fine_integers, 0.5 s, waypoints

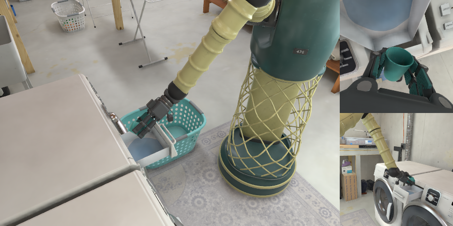R 696 -611 10, 66 -56 -50, 75 43 51, 52. Camera 1396 -271 825, -70 -20 -69, -26 96 -2
69640,-61105,986,12875,16536,-456,5218

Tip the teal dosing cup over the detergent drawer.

69384,-60873,1924,16570,12882,2698,4234
